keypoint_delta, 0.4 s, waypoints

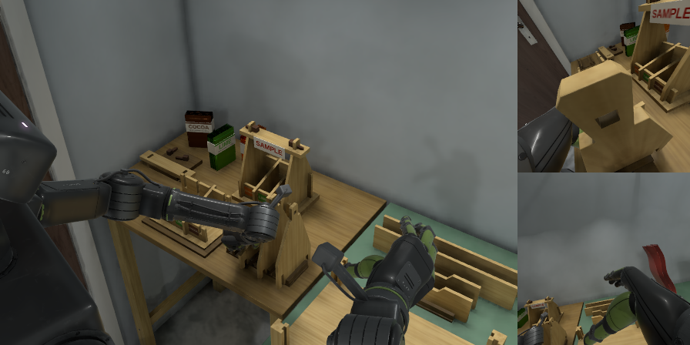R 144 582 586, -17 55 82, 84 -35 41, 96, tips 15 -12 123, 21 106 124, 4 106 125, -13 107 122, -28 104 102. L -56 972 1007, 22 94 27, 79 -1 -62, 3, tips 15 -38 124, 24 -56 125, 6 -56 125, -10 -40 63, -21 -39 56. Base. Camera 1027, -2 60 80, 100 4 0

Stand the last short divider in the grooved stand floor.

R500500500500500499500500499 L499472499497501504505501498t503478491i498511495m500510495r500500496l500499497 B500500500
